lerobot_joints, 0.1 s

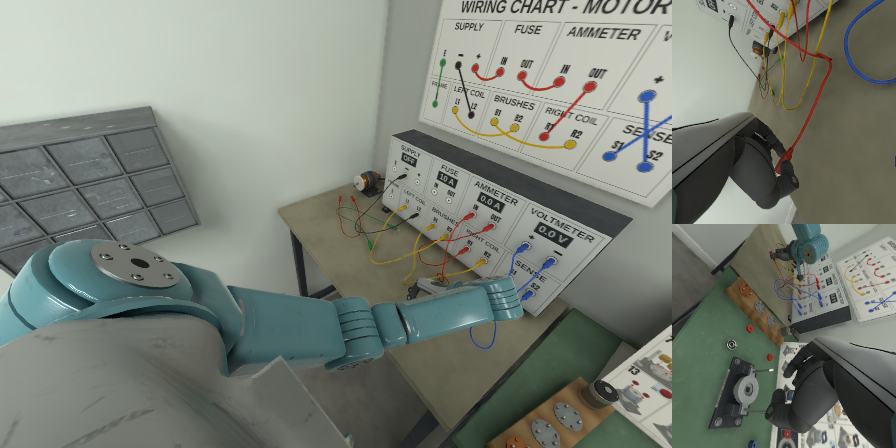R joints -8 30 25 129 52 -83 -51, 376 -371 163, 30 -26 -92, 66 75 0, 11, tips 18 28 106, 17 66 108, 6 43 74. L joints 41 -8 -32 57 -25 -115 76, 475 170 54, -36 18 -91, -44 -90 0, 2, tips 18 -35 106, 18 -58 108, 7 -45 63. Torso joints 407. Base. Head 46 40. Camera 97 61 633, 53 55 -65, 72 -70 0
{"right_j1.pos": -8.1, "right_j2.pos": 29.6, "right_j3.pos": 25.0, "right_j4.pos": 129.4, "right_j5.pos": 52.3, "right_j6.pos": -82.9, "right_j7.pos": -51.5, "right_grip.pos": 12, "right_thumb_x.pos": 17.9, "right_thumb_y.pos": 28.2, "right_thumb_z.pos": 106.4, "right_index_x.pos": 17.4, "right_index_y.pos": 65.7, "right_index_z.pos": 107.8, "right_middle_x.pos": 6.4, "right_middle_y.pos": 43.0, "right_middle_z.pos": 73.6, "left_j1.pos": 41.5, "left_j2.pos": -7.7, "left_j3.pos": -31.7, "left_j4.pos": 57.3, "left_j5.pos": -25.4, "left_j6.pos": -114.8, "left_j7.pos": 76.5, "left_grip.pos": 2, "left_thumb_x.pos": 17.8, "left_thumb_y.pos": -34.7, "left_thumb_z.pos": 105.7, "left_index_x.pos": 18.4, "left_index_y.pos": -57.8, "left_index_z.pos": 107.5, "left_middle_x.pos": 6.6, "left_middle_y.pos": -44.7, "left_middle_z.pos": 62.8, "t1.pos": 407.2, "forward.pos": 0.0, "left.pos": 0.0, "turn_left.pos": 0.0, "pan.pos": 45.7, "tilt.pos": 40.2}

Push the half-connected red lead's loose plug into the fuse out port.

{"right_j1.pos": -8.2, "right_j2.pos": 29.5, "right_j3.pos": 25.0, "right_j4.pos": 129.5, "right_j5.pos": 52.3, "right_j6.pos": -82.9, "right_j7.pos": -51.4, "right_grip.pos": 12, "right_thumb_x.pos": 18.4, "right_thumb_y.pos": 28.3, "right_thumb_z.pos": 106.7, "right_index_x.pos": 17.4, "right_index_y.pos": 65.7, "right_index_z.pos": 107.1, "right_middle_x.pos": 6.3, "right_middle_y.pos": 43.3, "right_middle_z.pos": 73.5, "left_j1.pos": 38.8, "left_j2.pos": -4.8, "left_j3.pos": -33.8, "left_j4.pos": 64.7, "left_j5.pos": -25.2, "left_j6.pos": -115.3, "left_j7.pos": 71.5, "left_grip.pos": 0, "left_thumb_x.pos": 17.9, "left_thumb_y.pos": -38.7, "left_thumb_z.pos": 104.0, "left_index_x.pos": 18.7, "left_index_y.pos": -53.9, "left_index_z.pos": 105.6, "left_middle_x.pos": 6.6, "left_middle_y.pos": -44.4, "left_middle_z.pos": 62.9, "t1.pos": 407.2, "forward.pos": 0.1, "left.pos": 0.2, "turn_left.pos": 0.0, "pan.pos": 45.7, "tilt.pos": 40.2}
